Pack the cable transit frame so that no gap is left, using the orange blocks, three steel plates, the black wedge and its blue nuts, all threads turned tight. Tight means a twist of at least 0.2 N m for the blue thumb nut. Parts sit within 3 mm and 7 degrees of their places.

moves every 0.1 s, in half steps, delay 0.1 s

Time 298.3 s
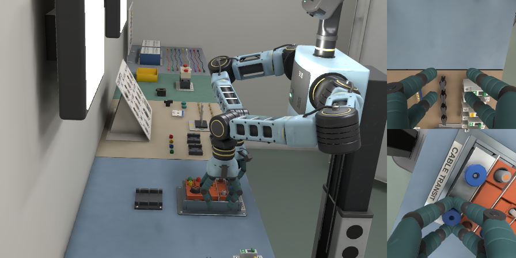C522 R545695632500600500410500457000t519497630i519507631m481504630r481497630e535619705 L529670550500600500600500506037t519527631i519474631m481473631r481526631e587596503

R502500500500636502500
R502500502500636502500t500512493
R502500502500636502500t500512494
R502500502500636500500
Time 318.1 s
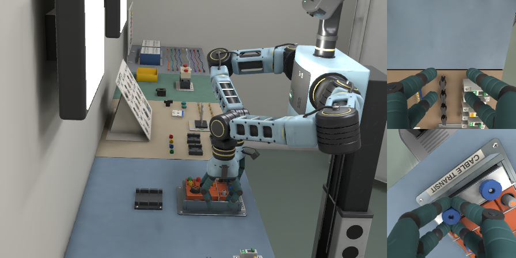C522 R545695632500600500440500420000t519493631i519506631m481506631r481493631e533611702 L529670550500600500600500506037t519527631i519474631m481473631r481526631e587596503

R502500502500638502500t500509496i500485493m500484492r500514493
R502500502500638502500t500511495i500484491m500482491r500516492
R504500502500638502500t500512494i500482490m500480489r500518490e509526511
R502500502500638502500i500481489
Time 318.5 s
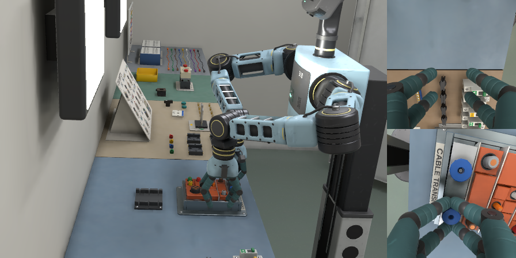C522 R545695632500600501401500485000t519494631i519505631m481506631r481495631e534617704 L529670550500600500600500506037t519527631i519474631m481473631r481526631e587596503

R502498502500638502500m500480489r500518490
R502498502498638500500
R502498502498638500500
R502498502500638500500
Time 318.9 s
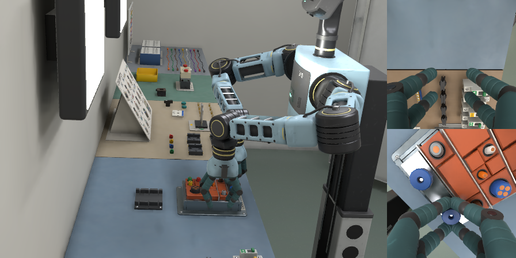C522 R545695632500600500420500560000t519494630i519504631m481506631r481495630e536621706 L529670550500600500600500506037t519527631i519474631m481473631r481526631e587596503

R502500500500638502500
R502500502502638502500
R502500502500638502500
R502498502500640500500
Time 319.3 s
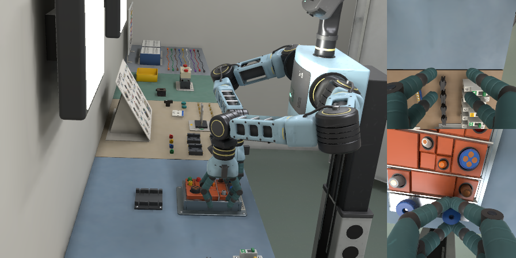C522 R545695632500600500488500599000t519494630i519504631m481506631r481495630e539627707 L529670550500600500600500506037t519527631i519474631m481473631r481526631e587596503

R502498502500640500500
R502500500500638500500
R502500500500638500500
R502500502500638502500
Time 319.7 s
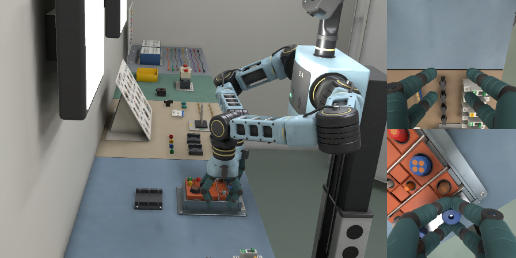C522 R545695632501600500564500577000t519494630i519504631m481506631r481495630e542633708 L529670550500600500600500506037t519527631i519474631m481473631r481526631e587596503

R502500502500638502500
R502500502500638500500
R502498502500638500500
R502498502500638500500
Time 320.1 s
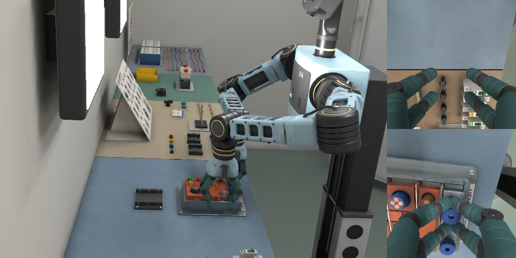C522 R545695632500600500600500508000t519494630i519504631m481506631r481495630e547640709 L529670550500600500600500506037t519527631i519474631m481473631r481526631e587596503

R502500502500638500500e526534494
R502500502500638500500
R502500502500636500500
R502498502500626500500
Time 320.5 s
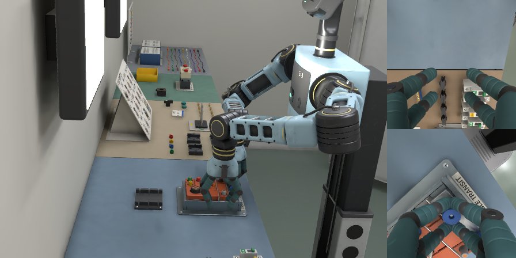C522 R545695632500600500575500433000t519494630i519504631m481506631r481495630e552646708 L529670550500600500600500506037t519527631i519474631m481473631r481526631e587597503

R502498502502608500500
R502500502502570500500
R502500502500536500500
Rt500510495i500484491m500482491r500515492
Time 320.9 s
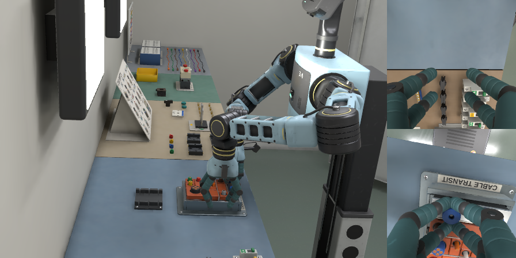C522 R545695632500600500517500401000t519494630i519504631m481505631r481495630e557652707 L529670550500600500600500506037t519527631i519474631m481473631r481526631e587597503

Rt500508496i500487493m500485493r500512494
hold
hold
R502500502500486502500t499507497i500489494m500487493r500511495
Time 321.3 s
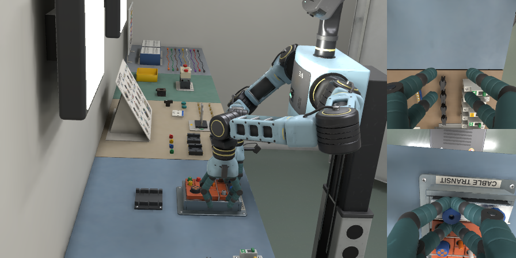C522 R545695632500600500514500401000t519494630i519505631m481506631r481495631e557652707 L529670550500600500600500506037t519527631i519474631m481473631r481526631e587597503

R502500502500470502500t499502498i500496497m500495496r500504497
R502500502500446502500t500496500i500505500m500503499r500496500
R502500502500424500500t500494501i500507500m500507500r500494500
R502498502500400500500
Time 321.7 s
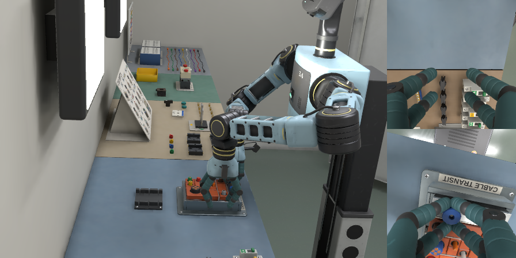C522 R545695632499600500539500408001t519491630i519508631m481508631r481492630e555650707 L529670550500600500600500506037t519527631i519474631m481473631r481526631e587597503

R502498502500382500500
R502498502500370500500
R502500502500366500500
R502498502500364500500
